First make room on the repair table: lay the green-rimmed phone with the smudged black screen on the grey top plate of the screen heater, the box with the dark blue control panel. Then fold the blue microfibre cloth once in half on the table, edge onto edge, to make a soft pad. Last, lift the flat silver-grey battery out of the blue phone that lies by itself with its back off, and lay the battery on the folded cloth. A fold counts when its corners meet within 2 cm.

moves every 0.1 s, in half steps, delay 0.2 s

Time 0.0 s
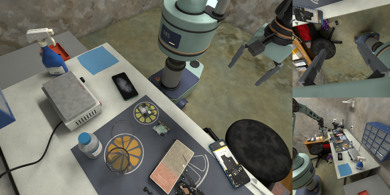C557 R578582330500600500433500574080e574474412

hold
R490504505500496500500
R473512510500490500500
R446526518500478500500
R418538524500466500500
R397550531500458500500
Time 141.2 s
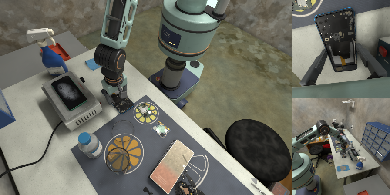C557 R476645343500600500426500432072e504514400

R537446478e535462497
R560436465500502500500
R585444448500504500500
R600460439500508500500
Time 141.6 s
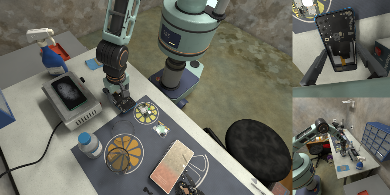C557 R481637340500600500426500433072e509509399

R611480433500510500500
R613490432500512500500
R613496432500512500500
R613498432500512500500
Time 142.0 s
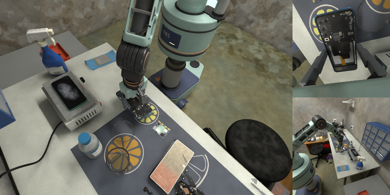C557 R499632329500600500422500437072e521506393

R613500432500512500500
R613498432500512500500
R613498432500514500500
R613498432498514499500
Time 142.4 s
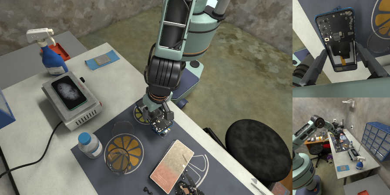C557 R522632315500600500417500444072e533509386

R613498432498512499500
R613498432498512499500
R613498432500512500500
R613498432500512500500
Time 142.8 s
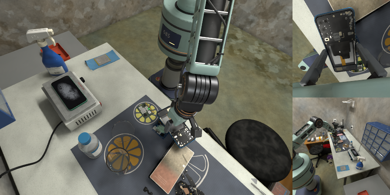C557 R539632305500600500414500450072e545514379

R613498432500512500500
R613500432498512499500
R614506435498512499500
R606516436500510500500
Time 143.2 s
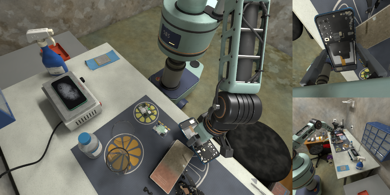C557 R560632293500600500410500456072e558523374

R593532442500508500500
R580544451
R561546463
R542538474
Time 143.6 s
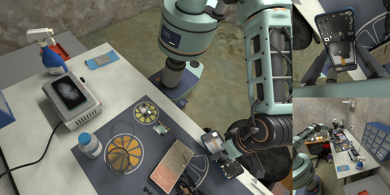C557 R577637282500600500408500461072e569541369

R524520485
R512508496
R504500499
hold
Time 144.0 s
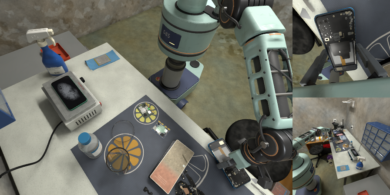C557 R582642278500600500408500461072e572552368

hold
R500504500
R500508500
R500510500
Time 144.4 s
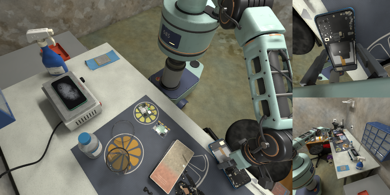C557 R583642278500600500408500461072e573552368

R500508500
R500506500
R500504500
hold
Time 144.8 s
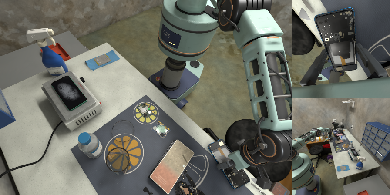C557 R583644278500600500408500461072e573554367

R499502502500500500510
hold
R500500500
R502498501
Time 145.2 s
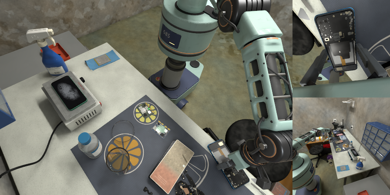C557 R583644278499600500408499461072e573555367

R500498500
hold
R497500501
R500500500
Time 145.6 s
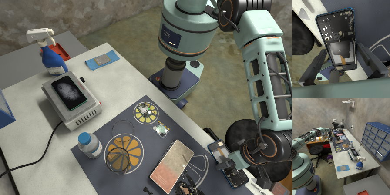C557 R583644278499600500408500461079e573554368

hold
hold
R502484501
R501466503
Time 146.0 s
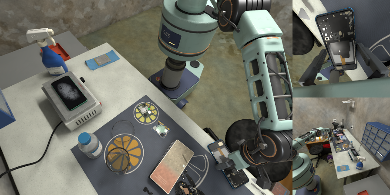C557 R582644278499600500408500461080e573555368

R498440512
R496420526
R497404541
R498396550
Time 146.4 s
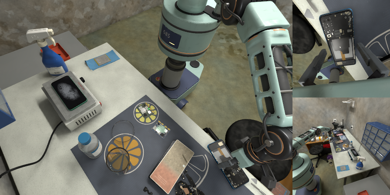C557 R582636280500600500408500461080e572544368

R498400552
R496408549
R496428539
R498448527
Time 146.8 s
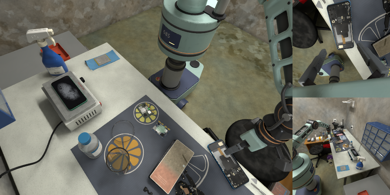C557 R582618289500600500408499461080e571520375

R499472515
hold
hold
hold
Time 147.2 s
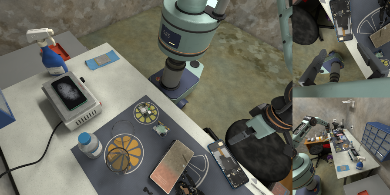C557 R582611292500600500408500461080e570513378

hold
hold
hold
hold
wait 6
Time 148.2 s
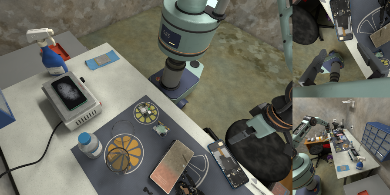C557 R582612292500600500408500461080e570513378

R502498501
hold
hold
hold
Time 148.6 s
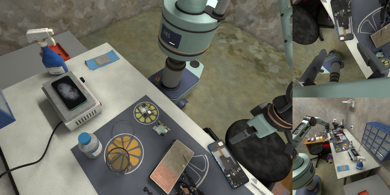C557 R582612292500600500408500461080e570513378

hold
hold
R497498501
R499498502
hold
R502500501
done
